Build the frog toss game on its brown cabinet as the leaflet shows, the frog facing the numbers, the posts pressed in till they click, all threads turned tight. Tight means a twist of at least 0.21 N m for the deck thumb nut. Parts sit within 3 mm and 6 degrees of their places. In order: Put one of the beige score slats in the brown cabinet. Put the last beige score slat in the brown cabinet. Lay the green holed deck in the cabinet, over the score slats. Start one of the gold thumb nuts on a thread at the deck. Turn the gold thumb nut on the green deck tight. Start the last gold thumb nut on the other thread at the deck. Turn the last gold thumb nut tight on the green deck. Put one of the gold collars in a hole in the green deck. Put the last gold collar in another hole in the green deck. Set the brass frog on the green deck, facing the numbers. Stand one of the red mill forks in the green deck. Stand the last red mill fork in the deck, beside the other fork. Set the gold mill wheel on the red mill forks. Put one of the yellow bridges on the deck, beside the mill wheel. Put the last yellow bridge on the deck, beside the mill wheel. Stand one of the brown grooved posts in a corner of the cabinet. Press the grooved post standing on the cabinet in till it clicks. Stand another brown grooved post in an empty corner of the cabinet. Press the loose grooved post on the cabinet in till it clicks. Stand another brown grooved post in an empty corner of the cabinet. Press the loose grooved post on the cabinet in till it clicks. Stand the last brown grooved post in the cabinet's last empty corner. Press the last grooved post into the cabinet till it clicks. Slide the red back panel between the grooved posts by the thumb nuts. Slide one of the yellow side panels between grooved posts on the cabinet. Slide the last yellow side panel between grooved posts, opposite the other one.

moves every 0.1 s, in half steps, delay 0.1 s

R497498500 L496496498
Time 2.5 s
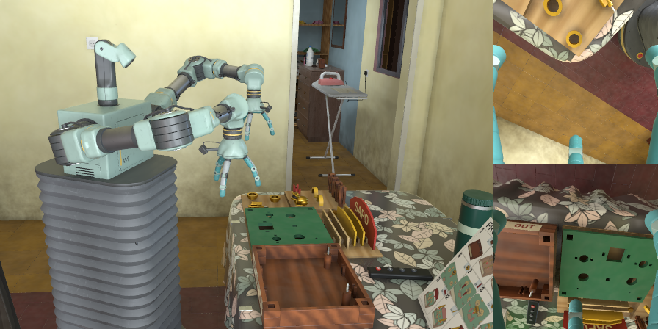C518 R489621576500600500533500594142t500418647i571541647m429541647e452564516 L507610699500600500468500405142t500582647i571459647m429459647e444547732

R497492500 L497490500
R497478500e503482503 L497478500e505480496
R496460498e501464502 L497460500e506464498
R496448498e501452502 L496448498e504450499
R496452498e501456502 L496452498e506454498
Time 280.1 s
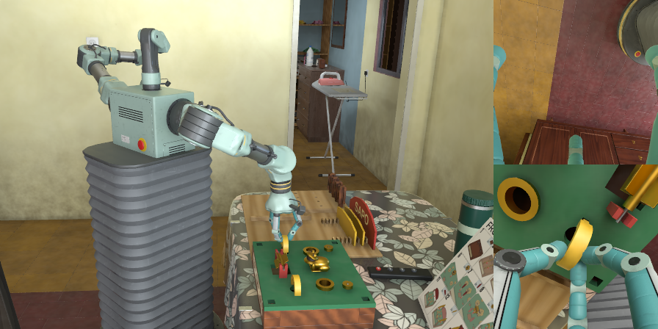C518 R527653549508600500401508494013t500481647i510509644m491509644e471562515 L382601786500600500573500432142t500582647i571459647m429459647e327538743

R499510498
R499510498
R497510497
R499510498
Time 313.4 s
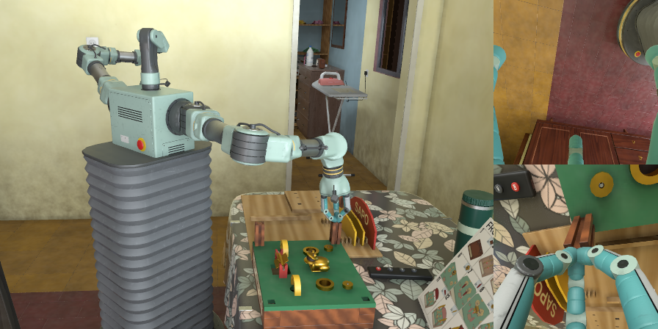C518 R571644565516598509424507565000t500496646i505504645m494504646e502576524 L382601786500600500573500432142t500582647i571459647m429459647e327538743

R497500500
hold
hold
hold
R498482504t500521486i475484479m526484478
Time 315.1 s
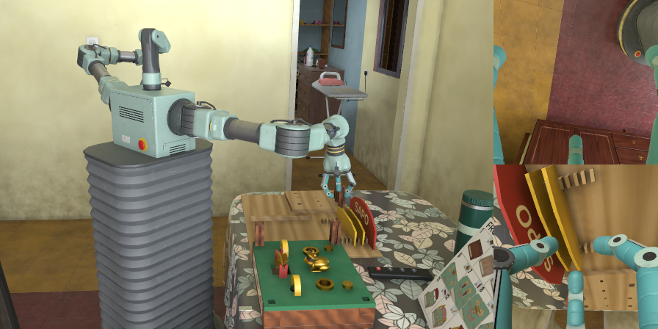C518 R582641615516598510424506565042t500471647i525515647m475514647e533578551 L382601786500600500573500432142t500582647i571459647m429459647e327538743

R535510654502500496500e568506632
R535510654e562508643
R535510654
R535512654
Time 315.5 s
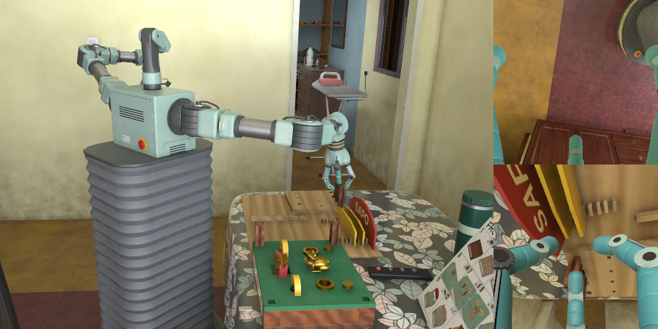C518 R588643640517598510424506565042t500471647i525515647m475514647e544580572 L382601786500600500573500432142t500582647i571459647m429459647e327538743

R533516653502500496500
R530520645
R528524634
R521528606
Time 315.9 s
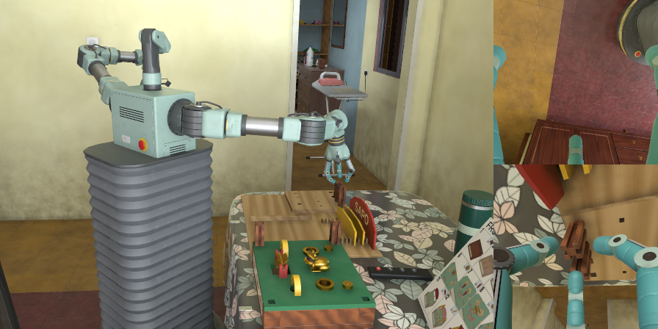C518 R593646666518598511424507565042t500471647i525515647m475514647e550582597 L382601786500600500573500432142t500582647i571459647m429459647e326538742

R516530577
R508522542
hold
R501502502
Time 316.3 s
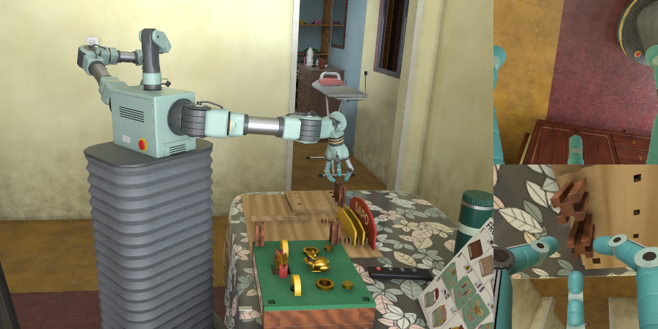C518 R596651682518598511424507565042t500471647i525515647m475514647e549585615 L382601787500600500573500432142t500582647i571459647m429459647e326538742

hold
hold
hold
R499518498502502499500
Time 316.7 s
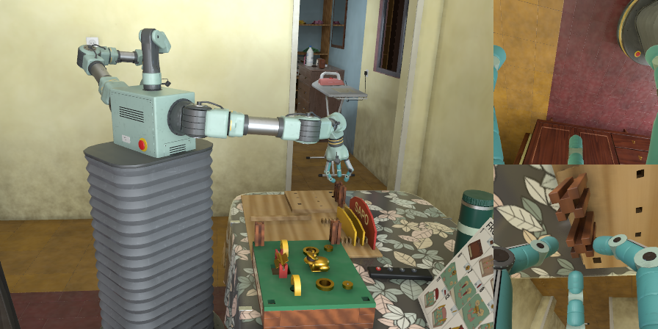C518 R597652682519598511424507565042t500471647i525515647m475514647e549586615 L382601786500600500573500432142t500582647i571459647m429459647e326538742

R497536497
R499550496
R499546496
R500532497
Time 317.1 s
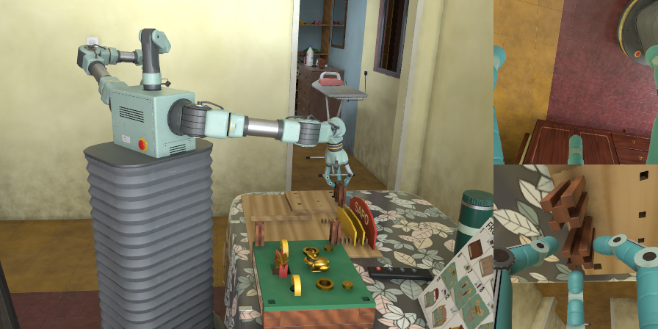C518 R597659682519597511425507566042t500471647i525515647m475514647e549589616 L382601786500600500573500432142t500582647i571459647m429459647e326538742

hold
hold
R497498497
hold
hold
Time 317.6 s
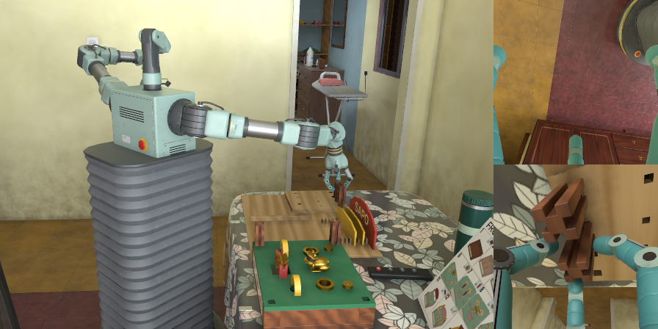C518 R597661682520597511425507566042t500471647i525515647m475514647e549591616 L382601786500600500573500432142t500582647i571459647m429459647e326538742

Rt500509500i492496500m507496500
Rt500512500i489494500m510494500
Rt500512500i489494500m511494500
Rt500502498i497498498m503498498
Rt500507495i490493493m510494493
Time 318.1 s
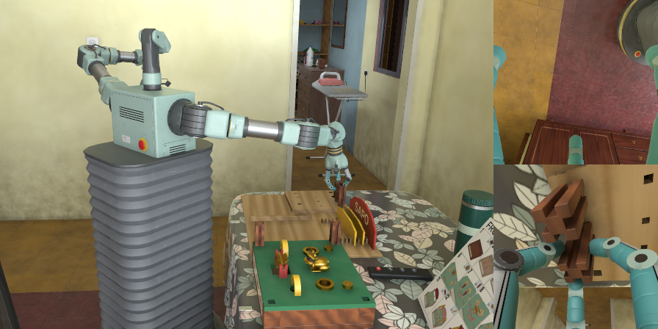C518 R597661682520597511425507566030t500478648i520512649m480512649e549591616 L382601786500600500573500432142t500582647i571459647m429459647e326538742

Rt500513492i483489489m517489489
R499486498t500515492i481489489m519489489
R499464498t500515493m517490491
R497428497499500498500i483490491
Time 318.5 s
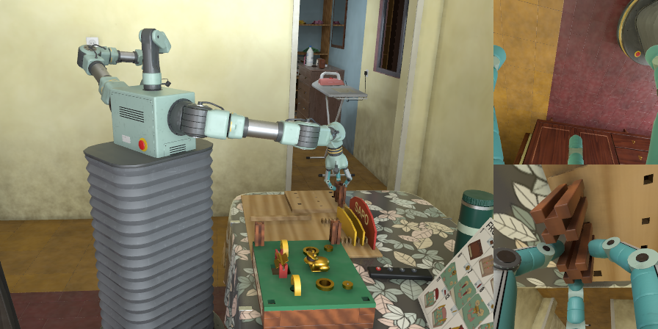C518 R597661682519597511425507566029t500478646i519511646m481511646e549591616 L382601786500600500573500432142t500582647i571459647m429459647e326538742

R499394496m517489491
R496364488500498500500i483489491
R488348476500496500500
R477358446500488500500
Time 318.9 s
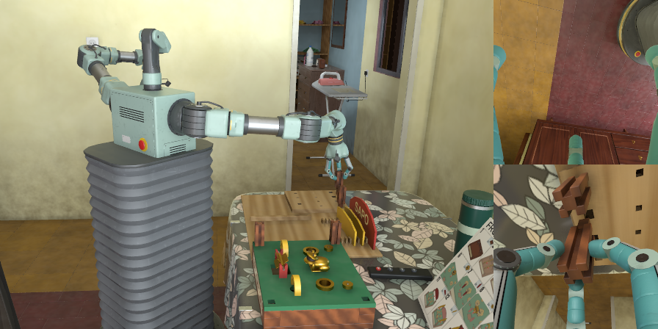C518 R597647682520597511425508565028t500478646i519511646m481512646e550583614 L382601786500600500573500432142t500582647i571459647m429459647e326538742

R462386412500480500500
R450428378498472501500
R440464356500468503500
R437488345500466503500
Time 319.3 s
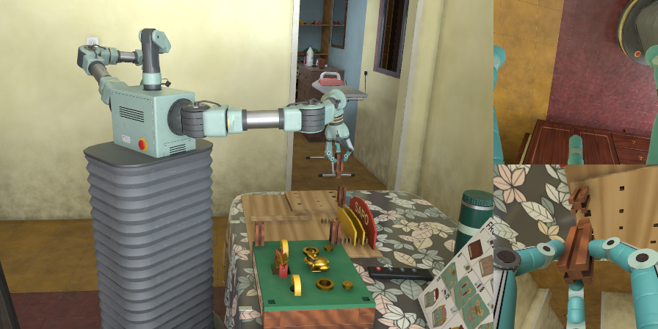C518 R592626670520597513419509558028t500478646i519511646m481512646e550572598 L382601786500600500573500432142t500582647i571459647m429459647e326538742

R433500341500464503500
R434502342500464500500m516488491
R432502342500464500500
R433502343500464500500
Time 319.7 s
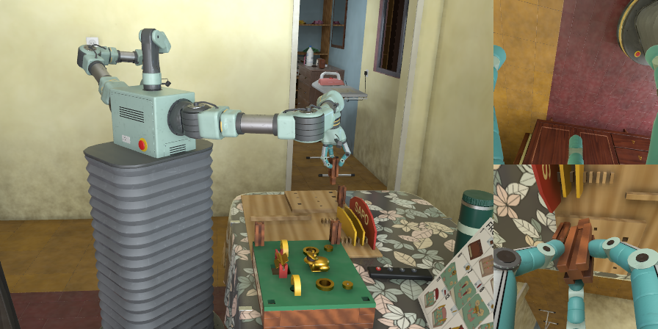C518 R582625645516597516409508541028t500478646i519511646m481512646e544573571 L382601786500600500573500432142t500582647i571459647m429459647e326538742

R433502343498462501500
R433502343498462501500
R433502343500464503500
R433502343500464503500e385526392
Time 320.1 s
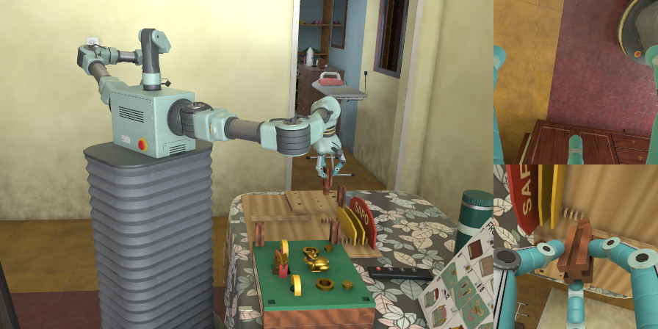C518 R571626619513597519403509521028t500478646i519511646m481511646e529577546 L382601786500600500573500432142t500582647i571459647m429459647e327538743

R433502343498464501500e378526400
R433502343500464500500e377524414
R433502343500464500500e374508424
R433502343500464500500e373500435
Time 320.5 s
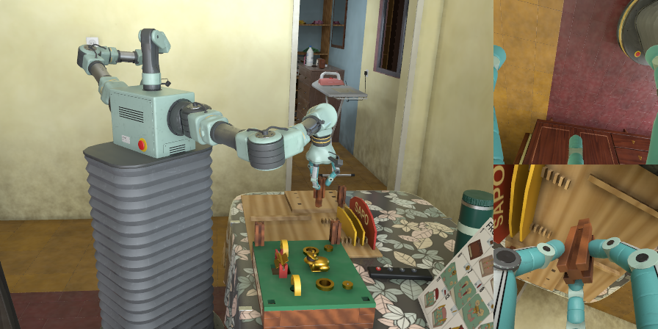C518 R560627593508597521400508501028t500478646i519511646m481511646e509581529 L382601786500600500573500432142t500582647i571459647m429459647e327538743

R433502343498464501500e376490446
R434500345498462501500
R434502345498462501500
R434500345500462500500e391462473
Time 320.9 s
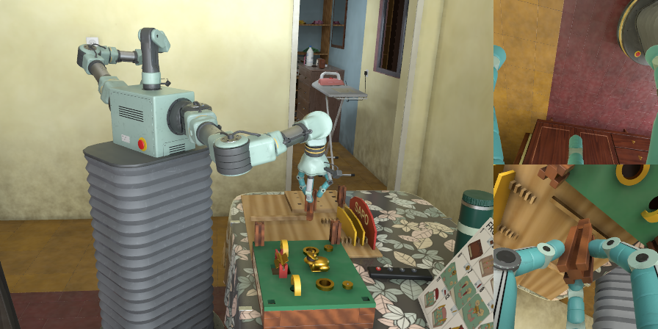C518 R550627567503597523402508481028t500478646i519511646m481511646e488580518 L382601786500600500573500432142t500582647i571459647m429459647e327538743

R433500343500464500500e400460481
R433500343500464500500e416460488
R434502342499464498500m516487491e431454494
R434502345499462498500e445452498
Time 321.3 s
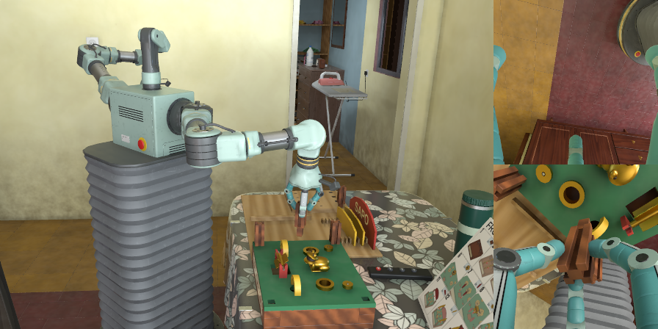C518 R539628541498597523408508461028t500478646i519511646m481511646e471574514 L382601786500600500573500432142t500582647i571459647m429459647e327538743

R433504343499462498500e457454501
R433506343498462501500e474464503
R434512345498464501500
R436524351498466501500
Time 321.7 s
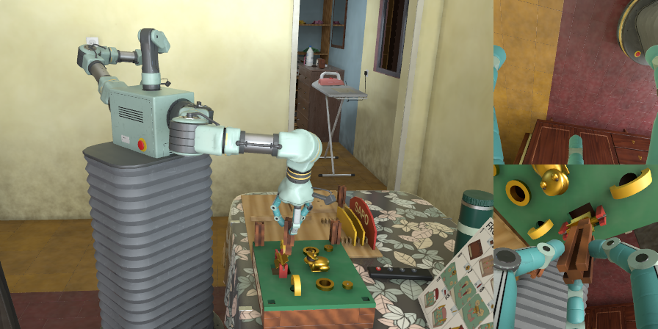C518 R528629516494597522419508442028t500478646i519511646m480511646e463567514 L382601786500600500573500432142t500582647i571459647m429459647e327538743

R441540360499468498500
R451554385499472498500
R466560420497480500500
R482552455498488501500
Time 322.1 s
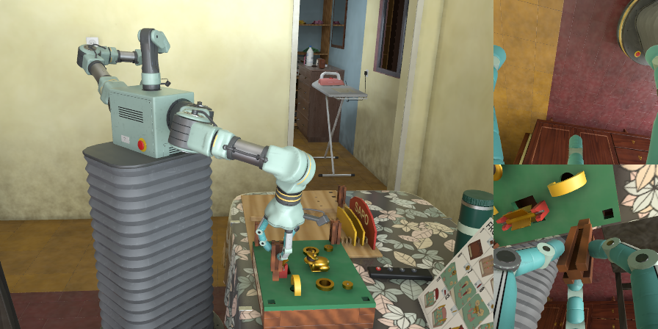C518 R518636490490597521432508428028t500478646i519512646m480511646e466567514 L382601786500600500573500432142t500582647i571459647m429459647e327538743

R492532481498494501500i484488491
hold
hold
R498498501
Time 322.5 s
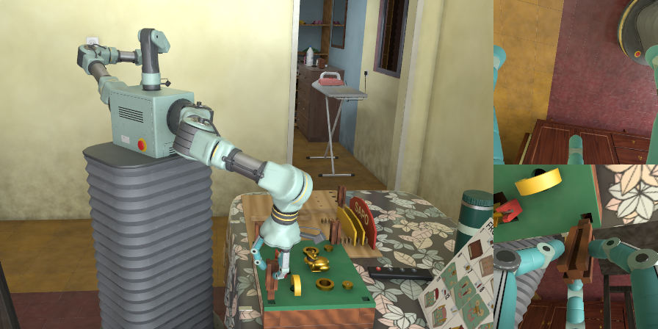C518 R516642486489597520434508425028t500478646i519511646m480511646e467569514 L382601786500600500573500432142t500582647i571459647m429459647e327538743

hold
hold
R500502500499500498500
R500506500497500497500
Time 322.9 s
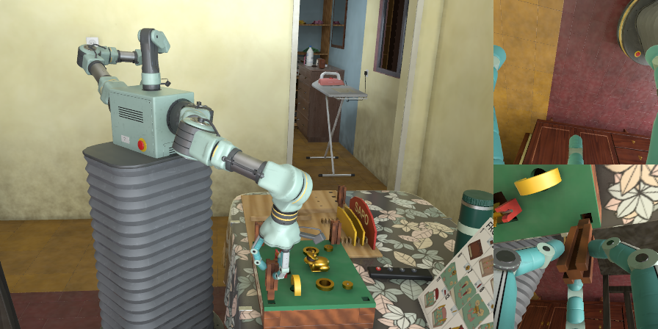C518 R516642486489597520434507425028t500478646i519511646m480511646e467569514 L382601786500600500573500432142t500582647i571459647m429459647e327538743

R500510500496500495500
R499512498
R499512498e492516499
R497512500
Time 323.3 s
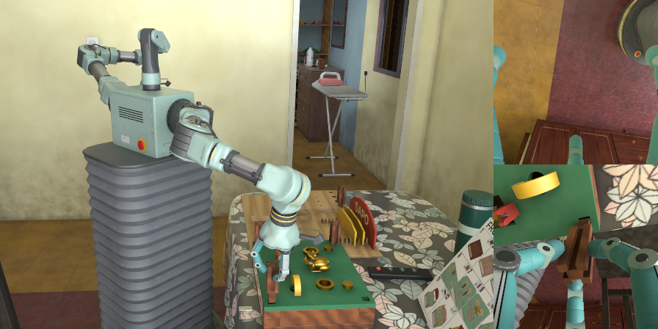C518 R516644486491598518435508425028t500478646i519511646m480511646e465571514 L382601786500600500573500432142t500582647i571459647m429459647e327538743

R497512500
R500512500
R500512500
R500510500
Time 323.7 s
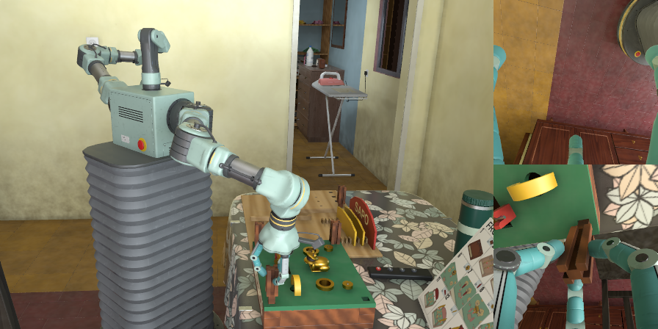C518 R516646486491598518435508425028t500478646i519511646m480511646e465573514 L382601786500600500573500432142t500582647i571459647m429459647e327538743

R499510498
R499510498
R499512498i485488491
R500512500
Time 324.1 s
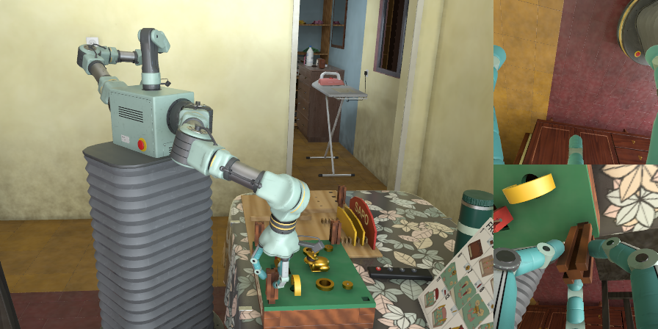C518 R516648486491598518435508425028t500478646i519511646m480511646e465574514 L382601786500600500573500432142t500582647i571459647m429459647e327538743

R500512500
R500512500
R497512500
R497512500
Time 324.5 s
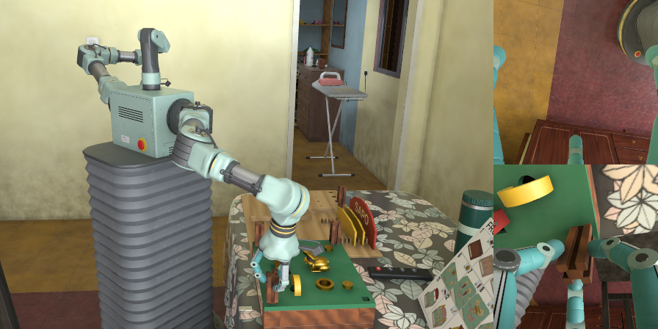C518 R516650486491598518435508425028t500478646i519511646m480511646e466576514 L382601786500600500573500432142t500582647i571459647m429459647e327538743

R500508500
R500504500
R500498500
hold
R499498498
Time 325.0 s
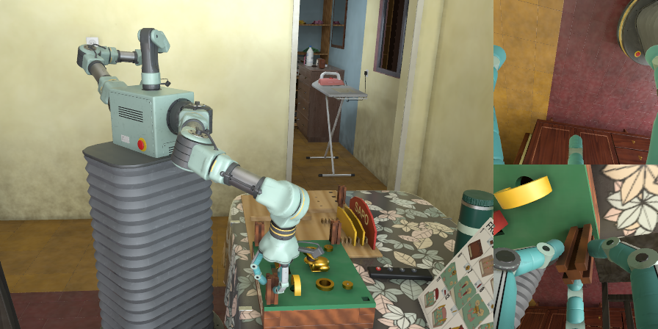C518 R516651486491598518434508425028t500478646i519511646m480510646e466577514 L382601786500600500573500432142t500582647i571459647m429459647e327538743

hold
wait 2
R500490500t500514494i487489493m514489492
R500480500t500506498i494495497m507495497
R500464500t500499500i500501500m499500500
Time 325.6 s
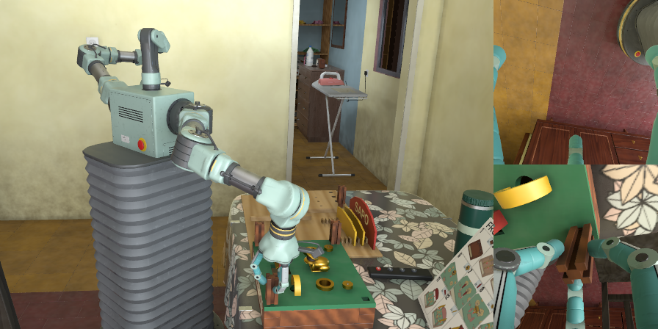C518 R516651486491598518435508425029t500477646i519510646m480511646e466576514 L382601786500600500573500432142t500582647i571459647m429459647e327538743

R497452500t500498500i501501500m498501500
R494448502t500498500i502501500m497501500
R491454502t500498500i502501500m498501500
R493470503
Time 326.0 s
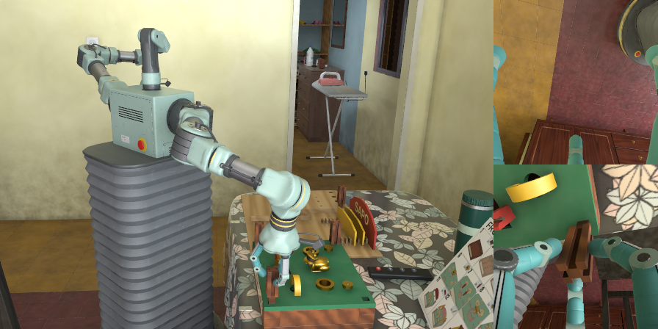C518 R516645486491598518435507425033t500475646i521512646m478512646e465572514 L382601786500600500573500432142t500582647i571459647m429459647e327538743

R496484501i502501500m499501500
Rt500499500i502501500m499501500
Ri502501500m499501500
Rt500499500m499501500
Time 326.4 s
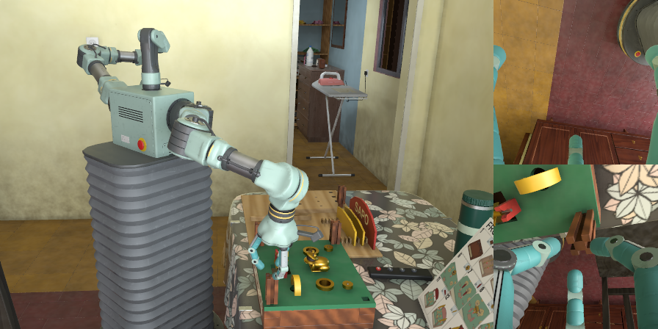C518 R515641486491598518435508425037t500473647i523513646m477513646e464569514 L382601786500600500573500432142t500582647i571459647m429459647e327538743

hold
Rt500505500i496498500m504499500
hold
Rt500505500
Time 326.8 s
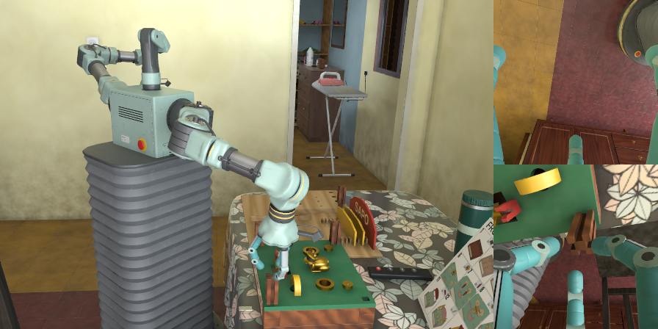C518 R516641486491598518435508425038t500473647i523513646m476513646e464569514 L382601786500600500573500432142t500582647i571459647m429459647e327538743

Rt500505500i496498500m503498500
Rt500505500i496498500m503498500
Rt500505500i496498500m503498500
Rt500505500i496498500m503498500
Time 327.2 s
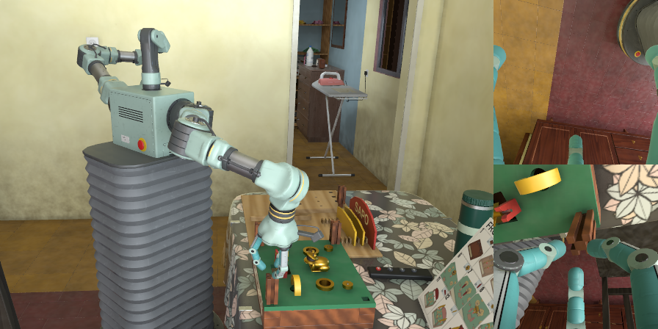C518 R516641486491598518435508425025t500481647i518510646m481511646e464569514 L382601786500600500573500432142t500582647i571459647m429459647e327538743

Rt500505500i496498500m503498500
Rt500505500i496498500m503498500
Rt500505500i496498500m504498500
Rt500505500i496498500m504498500
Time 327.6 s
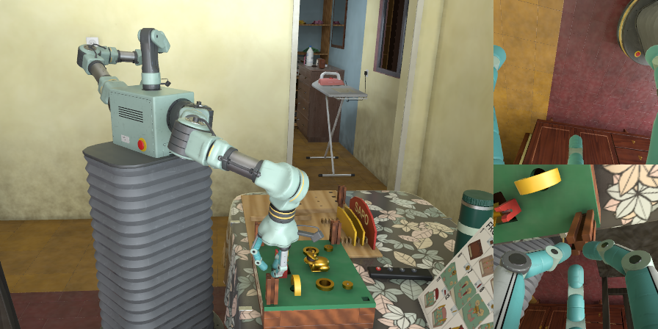C518 R516641486491598518435508425016t500486647i514508646m484509646e464569514 L382601786500600500573500432142t500582647i571459647m429459647e327538743

Rt500505500i496497500m504498500
Rt500505500i496497500m504498500
Rt500505500i496497500m504498500
Ri496498500m504498500
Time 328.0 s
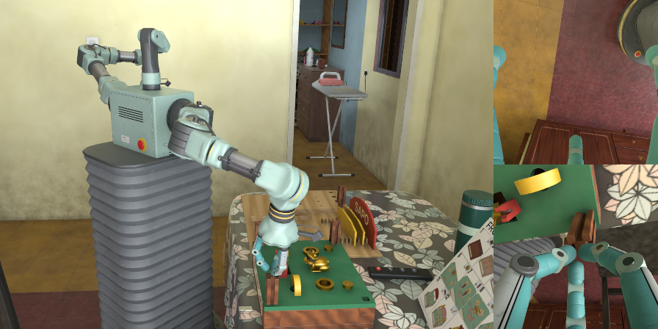C518 R516641486491598518435508425006t500492647i510506647m488507646e464569514 L382601786500600500573500432142t500582647i571459647m429459647e327538743

Ri495497500m504497500
R497502500i495497499m504497500
R497512500m505497500
R498522501t500503499m502499499
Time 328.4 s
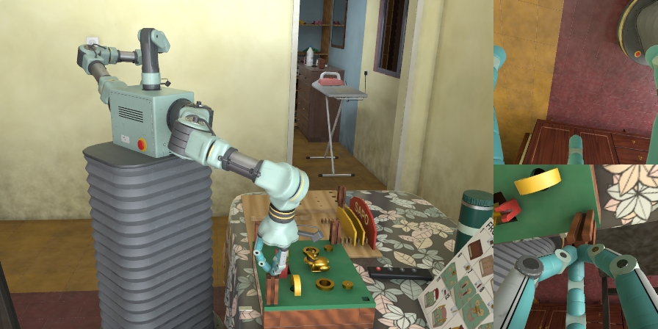C518 R516641486491598518435508425000t500494648i507505648m492505647e464569514 L382601786500600500573500432142t500582647i571459647m429459647e327538743

R500524500t500506497i493495496m505497497
R500524500t500506497i493496496
R499524498t500508496i492495496m508496495
R499526498t500517490i481488487m519489487
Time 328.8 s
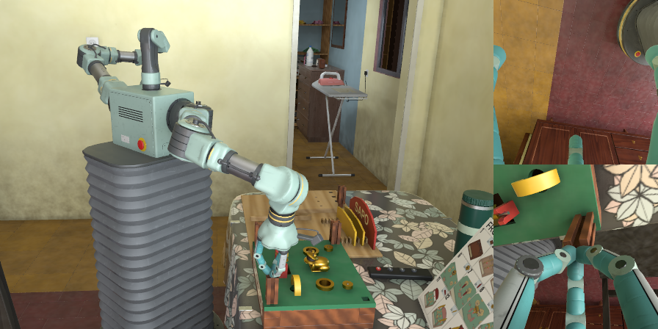C518 R516644487491598518434508425000t500494648i505504647m492504647e464571514 L382601786500600500573500432142t500582647i571459647m429459647e327538743

R499526498t500525483i471483476m529484476
R499522496t500527481i469481472m530483473
R499512496t500526482i470481473
R498504494m529483474
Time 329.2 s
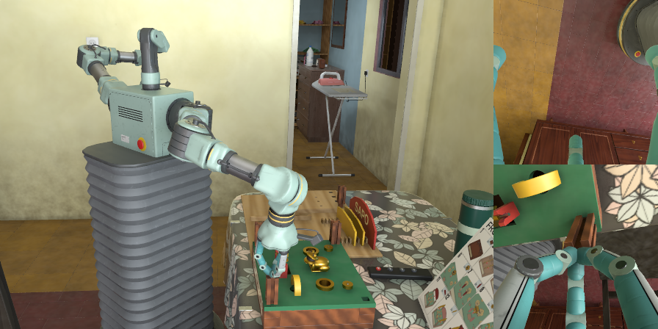C518 R516644487492598518435508425000t500495646i504504646m494504646e465571514 L382602787500600500573500432142t500582647i571459647m429459647e327538743

R497502497
hold
hold
hold
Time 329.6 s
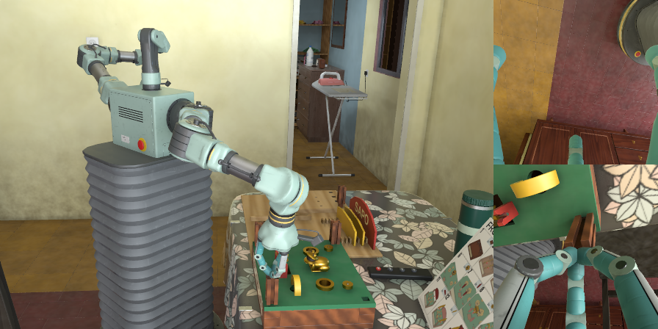C518 R516644486491598518435508425000t500495646i504504646m494504646e464571514 L382601786500600500573500432142t500582647i571459647m429459647e327538743

R498480501t500523484i472482476m527484477e497496500
R502458509t500509492i486491488m514492488
R516440539t500487499i508503498m493504498
R533438576499500498500t500482500i519510500m482510500
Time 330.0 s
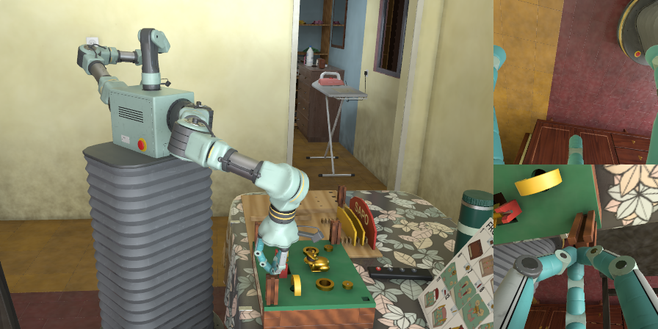C518 R516641487491598518434508425000t500494646i505504646m494503646e464570514 L382601786500600500573500432142t500582647i571459647m429459647e327538743

R551458618497500497500m483511502
R562482640496502495500t500486502i515508503e494502499
R567500654e509522498
R571508658498500494500t500495500e529534497
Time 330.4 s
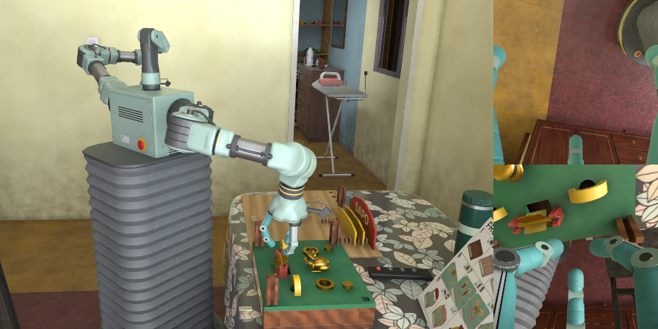C518 R524634506492598516434507425036t500475647i523513646m477513646e462565514 L382601786500600500573500432142t500582647i571459647m429459647e327538743

R573510657498500494500i501501500e548536499
R573510657498500494500e564538503
R570510657498502494500
R568510658
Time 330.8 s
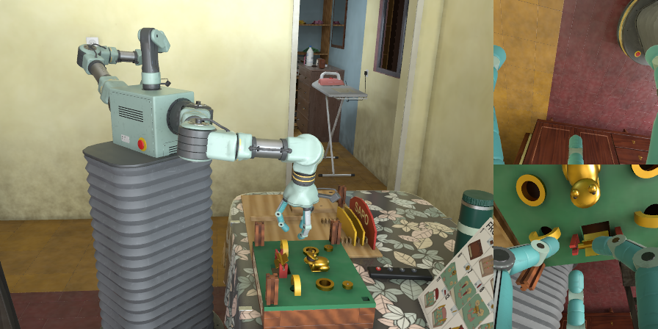C518 R536636532495599514435508425040t500472646i524514647m476514647e468571514 L382601786500600500573500432142t500582647i571459647m429459647e327538743

R568510658498500494500e603532520
R570510657e616530529
R570510657499500493500e623526537
R570510657498502494500e628520551
